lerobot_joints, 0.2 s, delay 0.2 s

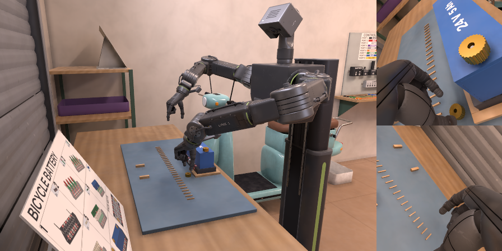R joints 121 68 -124 128 68 -52 50, 470 -222 164, 0 1 -100, 95 31 0, 44, tips 12 1 105, 13 78 105, 5 37 62, -8 34 56, -18 32 50. L joints 91 43 -110 98 108 -37 -33, 510 94 55, 0 0 -100, -25 97 0, 19, tips 13 -18 105, 13 -61 105, 5 -36 62, -8 -34 55, -18 -33 50. Torso joints 716. Base. Camera 791 997 461, -29 -92 -26, -95 30 -1
{"right_j1.pos": 120.8, "right_j2.pos": 68.4, "right_j3.pos": -123.8, "right_j4.pos": 128.2, "right_j5.pos": 67.9, "right_j6.pos": -51.9, "right_j7.pos": 50.2, "right_grip.pos": 55, "right_thumb_x.pos": 12.5, "right_thumb_y.pos": 0.7, "right_thumb_z.pos": 104.6, "right_index_x.pos": 12.5, "right_index_y.pos": 78.3, "right_index_z.pos": 105.2, "right_middle_x.pos": 5.4, "right_middle_y.pos": 36.6, "right_middle_z.pos": 61.9, "right_ring_x.pos": -8.4, "right_ring_y.pos": 33.7, "right_ring_z.pos": 55.6, "right_little_x.pos": -17.5, "right_little_y.pos": 32.4, "right_little_z.pos": 50.3, "left_j1.pos": 91.0, "left_j2.pos": 43.0, "left_j3.pos": -110.1, "left_j4.pos": 97.8, "left_j5.pos": 108.1, "left_j6.pos": -37.0, "left_j7.pos": -32.9, "left_grip.pos": 23, "left_thumb_x.pos": 13.0, "left_thumb_y.pos": -17.6, "left_thumb_z.pos": 104.7, "left_index_x.pos": 12.8, "left_index_y.pos": -61.2, "left_index_z.pos": 105.1, "left_middle_x.pos": 5.5, "left_middle_y.pos": -36.3, "left_middle_z.pos": 61.9, "left_ring_x.pos": -8.0, "left_ring_y.pos": -33.6, "left_ring_z.pos": 55.3, "left_little_x.pos": -18.3, "left_little_y.pos": -32.8, "left_little_z.pos": 49.9, "t1.pos": 716.1, "forward.pos": 0.0, "left.pos": 0.0, "turn_left.pos": 0.0}

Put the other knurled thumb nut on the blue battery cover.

{"right_j1.pos": 120.8, "right_j2.pos": 68.4, "right_j3.pos": -123.7, "right_j4.pos": 128.2, "right_j5.pos": 67.9, "right_j6.pos": -51.9, "right_j7.pos": 50.2, "right_grip.pos": 55, "right_thumb_x.pos": 12.4, "right_thumb_y.pos": 0.8, "right_thumb_z.pos": 104.6, "right_index_x.pos": 12.5, "right_index_y.pos": 78.5, "right_index_z.pos": 105.1, "right_middle_x.pos": 5.4, "right_middle_y.pos": 36.6, "right_middle_z.pos": 62.0, "right_ring_x.pos": -8.5, "right_ring_y.pos": 33.7, "right_ring_z.pos": 55.7, "right_little_x.pos": -17.2, "right_little_y.pos": 32.4, "right_little_z.pos": 50.4, "left_j1.pos": 88.5, "left_j2.pos": 41.6, "left_j3.pos": -112.2, "left_j4.pos": 95.6, "left_j5.pos": 108.4, "left_j6.pos": -33.7, "left_j7.pos": -35.3, "left_grip.pos": 20, "left_thumb_x.pos": 13.0, "left_thumb_y.pos": -20.6, "left_thumb_z.pos": 104.6, "left_index_x.pos": 12.8, "left_index_y.pos": -59.2, "left_index_z.pos": 105.1, "left_middle_x.pos": 5.5, "left_middle_y.pos": -36.4, "left_middle_z.pos": 61.5, "left_ring_x.pos": -8.1, "left_ring_y.pos": -33.2, "left_ring_z.pos": 54.7, "left_little_x.pos": -18.1, "left_little_y.pos": -32.9, "left_little_z.pos": 50.0, "t1.pos": 716.0, "forward.pos": 0.0, "left.pos": 0.0, "turn_left.pos": 0.0}
